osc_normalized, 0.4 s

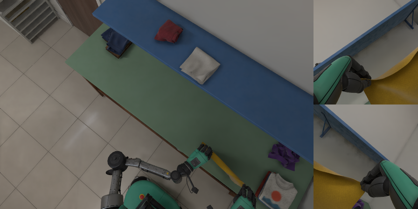R 578 -188 252, 79 -4 -61, 61 -3 80, 0, tips 13 42 124, 20 48 125, 4 48 125, -13 46 121, -28 49 109. L 621 39 239, 77 -19 -61, -59 15 -79, 0, tips 15 -41 125, 20 -51 126, 4 -49 126, -13 -47 122, -28 -49 109. Base. Camera 439 242 1219, 21 17 -96, 61 -80 0

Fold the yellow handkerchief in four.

[-0.004, 0.169, 0.117, 0.007, 0.083, -0.138, 1.00, 0.000, 0.000, 0.000, 0.000, 0.000, 0.000, 0.000, 0.000, 0.000, 0.000, 0.000, 0.000, 0.000, 0.000, 0.000, 0.129, 0.130, 0.106, 0.026, 0.094, -0.143, 1.00, 0.000, 0.000, 0.000, 0.000, 0.000, 0.000, 0.000, 0.000, 0.000, 0.000, 0.000, 0.000, 0.000, 0.000, 0.000, 0.000, 0.000, 0.000]
